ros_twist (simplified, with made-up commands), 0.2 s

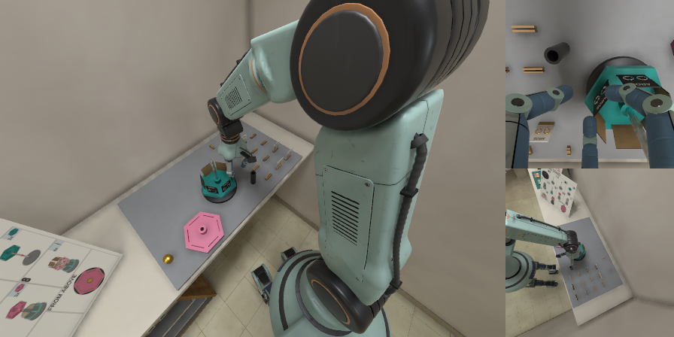R 410 57 984, 0 -1 -100, 17 99 -1, 42, tips 0 -30 146, 25 14 146, -24 14 147. Base. Camera 38 176 1498, 52 -27 -81, -46 -89 0

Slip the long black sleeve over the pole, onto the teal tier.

twist: {linear: {x: -0.068, y: -0.164, z: -0.055}, angular: {x: 0.04, y: -0.02, z: 0.00}}
gripper: {position: 0.044}
thumb: {thumb_x: 0.000, thumb_y: 0.000, thumb_z: 0.000}
index: {index_x: 0.000, index_y: 0.000, index_z: 0.000}
middle: {middle_x: 0.000, middle_y: 0.000, middle_z: 0.000}
cmd_vel: {linear: {x: 0.000, y: 0.000}, angular: {z: 0.00}}
